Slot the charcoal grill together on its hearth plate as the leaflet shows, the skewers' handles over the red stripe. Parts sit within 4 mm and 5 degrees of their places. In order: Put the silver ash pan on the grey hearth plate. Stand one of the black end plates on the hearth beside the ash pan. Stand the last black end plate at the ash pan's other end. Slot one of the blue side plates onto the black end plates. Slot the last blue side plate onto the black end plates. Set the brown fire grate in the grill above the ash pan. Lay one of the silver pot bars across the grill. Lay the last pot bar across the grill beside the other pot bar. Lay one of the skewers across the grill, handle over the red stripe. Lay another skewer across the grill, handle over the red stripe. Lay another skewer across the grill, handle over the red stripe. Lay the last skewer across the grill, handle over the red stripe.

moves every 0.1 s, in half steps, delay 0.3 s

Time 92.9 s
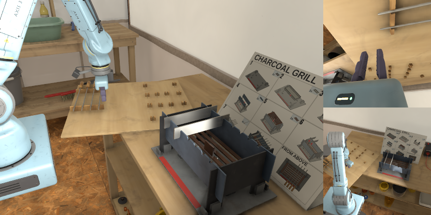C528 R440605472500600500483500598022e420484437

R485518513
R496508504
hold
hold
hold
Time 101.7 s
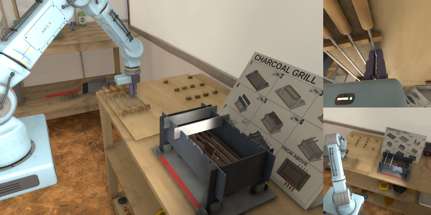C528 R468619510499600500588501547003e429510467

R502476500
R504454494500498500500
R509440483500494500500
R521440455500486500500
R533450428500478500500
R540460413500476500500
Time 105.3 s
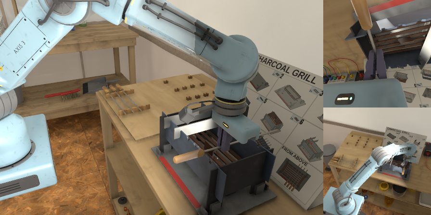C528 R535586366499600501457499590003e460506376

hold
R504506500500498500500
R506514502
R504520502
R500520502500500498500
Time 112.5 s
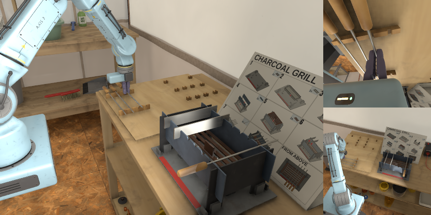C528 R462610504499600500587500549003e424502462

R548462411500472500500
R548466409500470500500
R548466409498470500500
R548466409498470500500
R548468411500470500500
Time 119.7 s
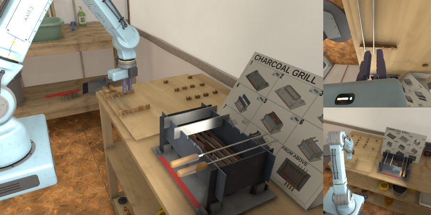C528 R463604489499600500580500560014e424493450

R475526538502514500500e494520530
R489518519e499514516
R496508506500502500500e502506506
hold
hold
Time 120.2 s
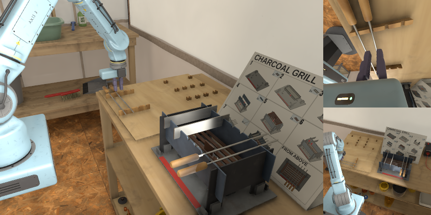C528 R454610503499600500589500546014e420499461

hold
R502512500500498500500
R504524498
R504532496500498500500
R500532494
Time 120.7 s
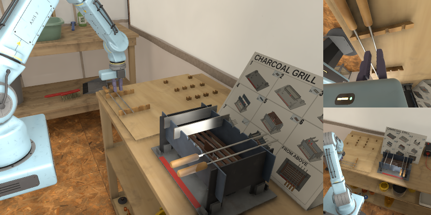C528 R454611503499600500589500546014e420500462

R498526496
R498516498
hold
hold
R498500500500500500486
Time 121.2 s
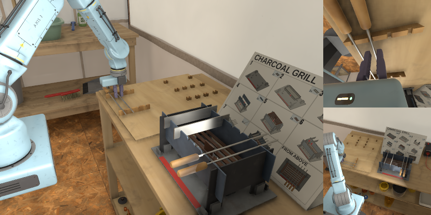C528 R454619502500600500588500547014e423503464

hold
R500500500
hold
hold
hold
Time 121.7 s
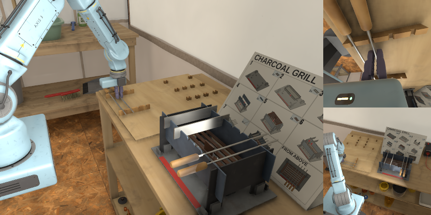C528 R454619502499600500588500547004e423503464

R500498500
R500488500
R502474498500498500500
R507452492500496500500
R513438481500492500500
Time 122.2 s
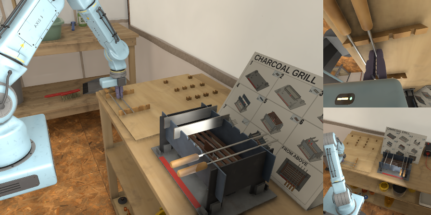C528 R454619502499600500588501547003e422503464

R529440452500482500500
R545454425500474500500
R552464411498470500500
R554468412498468500500
R556468410500468500500
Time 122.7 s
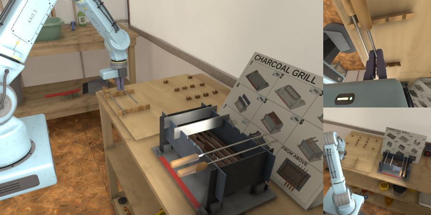C528 R459605494500600501583500556003e423493452

R557468408500468500500
R554468410500468500500
R554470410498468500500
R556470410500468500500
R556468410500468500500
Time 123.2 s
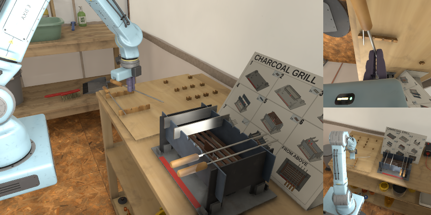C528 R474597470500600501563500578003e429487433

R557468408500468500500
R554472412498468500500
R558474410500468500500
R557478408500466500500
R557484408500466500500
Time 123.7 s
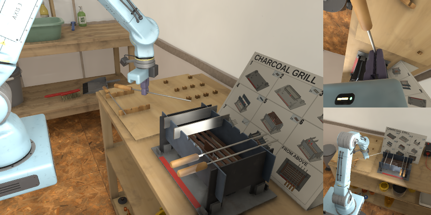C528 R488588445499600501536500593003e433484418

R559490408500466498500
R559494408500466498500
R559496406498466500500
R559498408498468500500e536522446
R557500408500468500500
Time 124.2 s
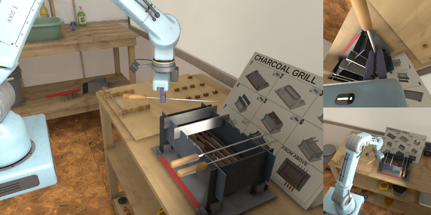C528 R504584420499600501505499600003e440486405

R559500404500466500500
R557500408500466498500
R554504416500468498500
R547510425500474500500
R532518450500482500500
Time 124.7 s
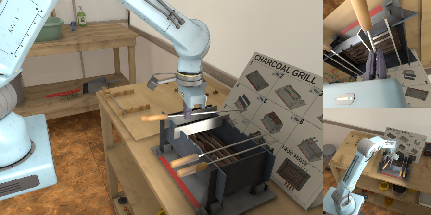C528 R521583392499600501471499596003e450493390

R516518473500490500500
R507512488
hold
hold
hold
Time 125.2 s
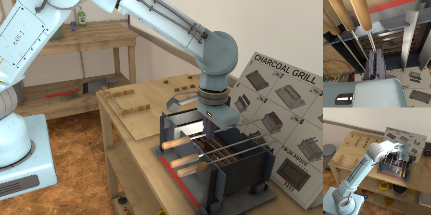C528 R528586380499600501457499590003e456500383

hold
R500506502500498498500
R500514504
R500520502
R500522500
R500518500
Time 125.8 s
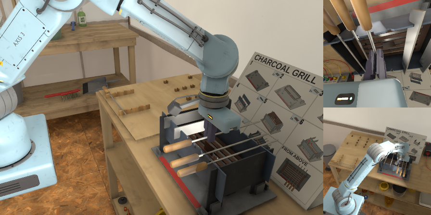C528 R529588380500600501456499590003e456500383

R500512500
hold
hold
hold
R500500500500500500510
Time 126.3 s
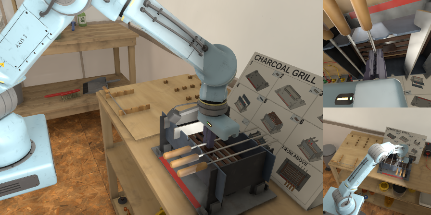C528 R529592380500600501456499590003e457502383

R500500500500500500505
hold
hold
R498492502
R498476504
R487460519500506500503
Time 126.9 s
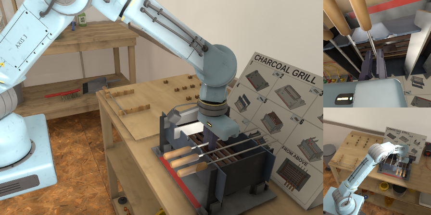C528 R529592380500600501456499590011e457502383

R471452542500516500500
R455462565500524500500
R446482580500530500500
R442498586500532502500
R440502588500532502500
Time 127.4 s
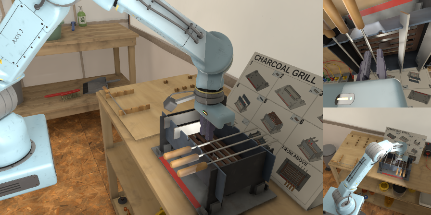C528 R524584387500600501464499593014e451494388

R440502588500532500500
R438504588500532500500
R440508586500532500500
R442514584500532500500
R442518584500532500500
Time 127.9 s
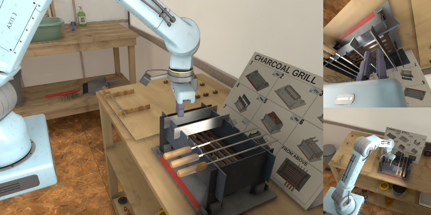C528 R508583410500600500493500600014e440486402

R442522584500532502500
R440524586500532502500
R440524586502532500500
R440526584502532500500
R444526582500532500500e487504543
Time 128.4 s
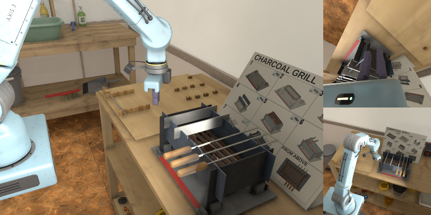C528 R492588433500600500523500597014e434483415

R442526586500532500500
R440526586500532500500
R440526586500532500500
R442526586500532500500
R442526584500532502500
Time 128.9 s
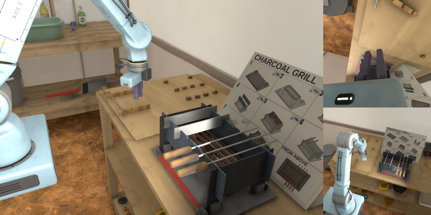C528 R476595456500600500551500586014e429484428

R440526584502532500500
R442526582502530500500
R442524584500532500500
R444528582500530500500
R449530571500526500500
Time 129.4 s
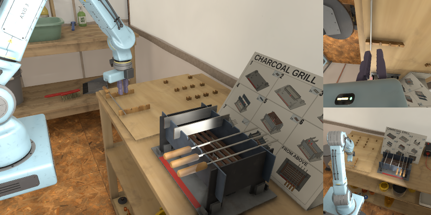C528 R459603482500600500576500565014e422489445

R462528554502520500500
R476524534502514500500
R489516515
R496508506500502500500
hold
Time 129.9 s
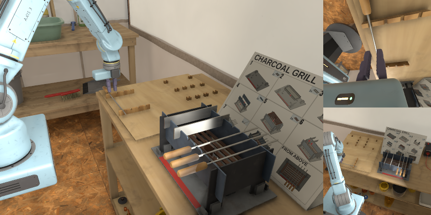C528 R448610498500600500588500548014e416495459

hold
R502510500500498500500
R504522498
R504532496
R500532494500498502500
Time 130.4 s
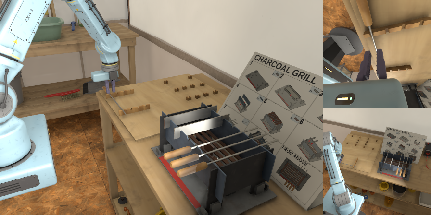C528 R447611499500600500589500546014e416496460

R498524496
R498514498500500500500
R498506500
hold
hold
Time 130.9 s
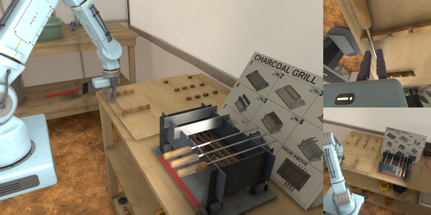C528 R447618498499600500588501547014e419500463

R500500500500500500486
hold
hold
hold
hold
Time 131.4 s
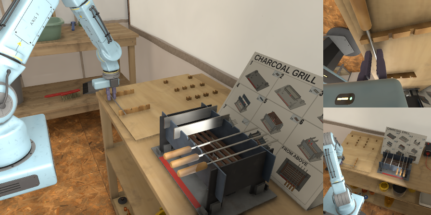C528 R447619498499600500588501547004e419500463

hold
R500494500
R502484500
R504466496500498500500
R507448490500496500500
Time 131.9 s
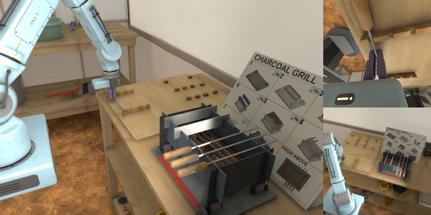C528 R447619498499600500588501547003e419500463

R518442473500488500500
R538448446500478500500
R553458426500472500500
R558468420500470500500
R558472418498468500500e535478432
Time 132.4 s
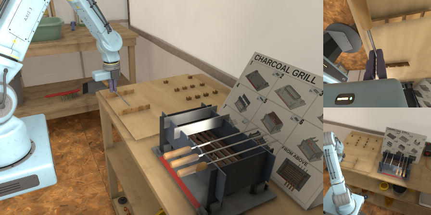C528 R452606492499600500583501555003e418492453

R558472418500468500500e531480432
R558470416500468500500e525482436
R558472418500468500500
R558472418500468500500
R558472418500468500500
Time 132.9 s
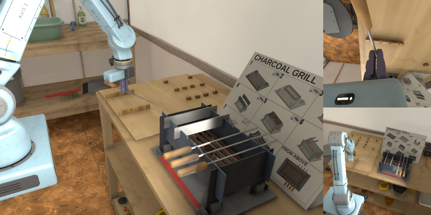C528 R467598469499600500563500578003e426486435

R560470416500466500500
R560472416498466500500
R558474418498468498500
R560474418500468498500
R560476416500468500500
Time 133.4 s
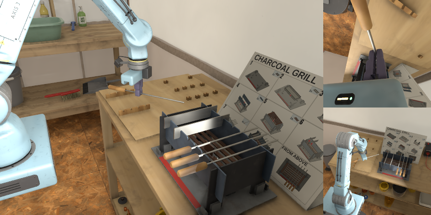C528 R483590447499600500536500593003e431483419

R562482414500466500500
R562486416500466500500
R560490418500466500500
R562494414500466500500
R560498414500466500500
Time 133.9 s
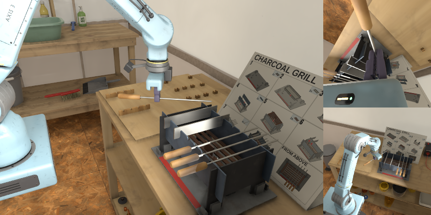C528 R499584424499600501506499600003e437484407

R562498414500466498500
R562498414500466498500
R558502420500468500500
R551508427500472500500
R540514445498478498500
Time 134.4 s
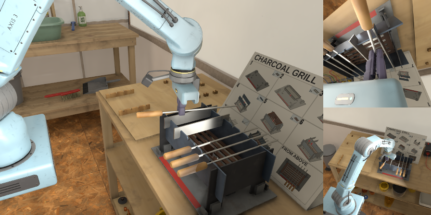C528 R516583400499600501473499596003e447491394

R522518467498486498500
R511514485
R504508496500498500500
R500502500
hold
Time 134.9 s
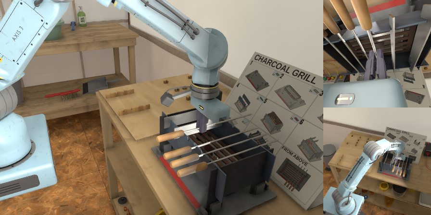C528 R525587387500600500457500590003e453497387

hold
R500506502
R500514502
R500520500
R500520500
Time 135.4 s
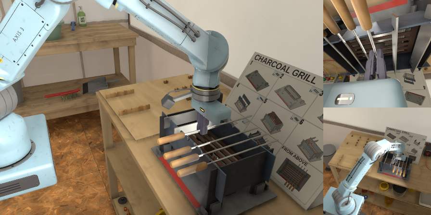C528 R525587387500600500457499590003e454497387

R500518500500502502500
R500514500
R500506500500500500500
hold
hold
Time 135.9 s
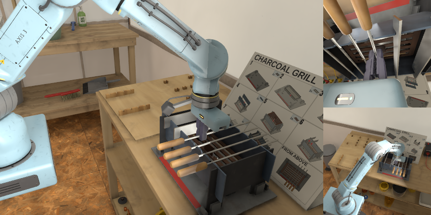C528 R525592387499600500457499590003e456499387

R500502500500500500510
R500502500500500500505
hold
hold
R500496500
R500484502
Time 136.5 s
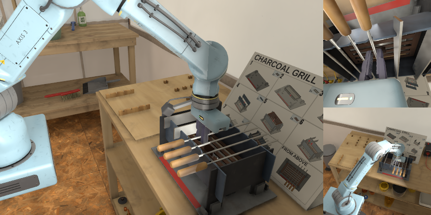C528 R525592387499600500457499590011e456499387

R498466502500500500540
R490438497500500500540
R481416491500500500540
R469408484500500500540
R461414479502500500540
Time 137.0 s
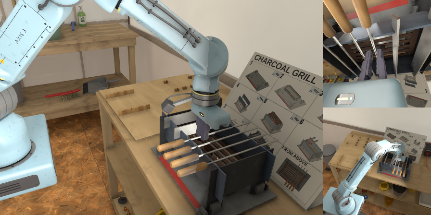C528 R525587388499600500457499590014e453496388

R459420477
R463434479
R471458484
R479480488
R488492493
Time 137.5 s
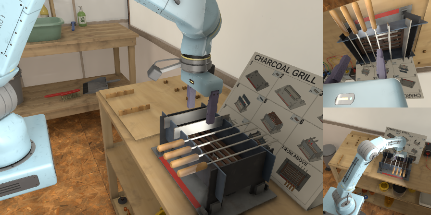C528 R515564383499600501457499590072e438485387

hold
hold
hold
hold
hold
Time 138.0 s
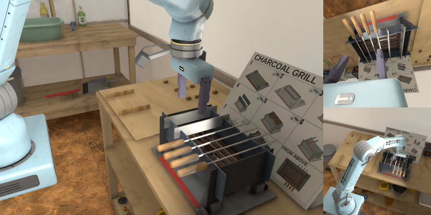C528 R512560381499600501457498590072e435484387

hold
hold
hold
hold
hold
